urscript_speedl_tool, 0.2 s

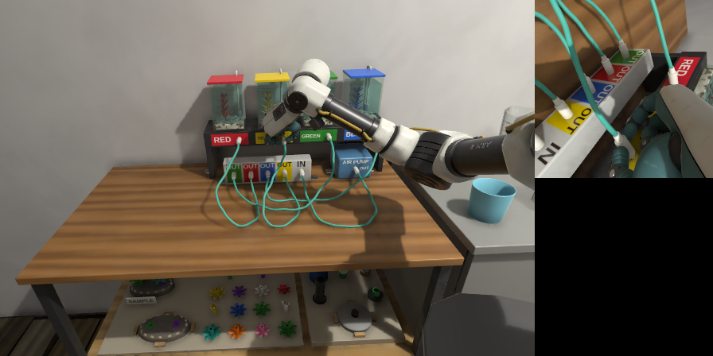R 33 349 847, 19 79 58, -96 27 -5, 1, tips 19 35 106, 18 57 108, 7 45 63, -10 43 56, -22 41 51. Base. Camera 466, -2 48 88, 100 4 0

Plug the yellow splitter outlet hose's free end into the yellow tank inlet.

speedl(in_tool([-0.002, 0.000, -0.005, 0.00, 0.00, 0.00]), a=5)
rq_move(255)
set_thumb([-0.003, -0.005, 0.002])
set_index([0.000, 0.000, 0.000])
set_middle([0.000, 0.000, 0.000])
set_ring([0.000, 0.000, 0.000])
set_little([0.000, 0.000, 0.000])
set_base([0.000, 0.000, 0.00])
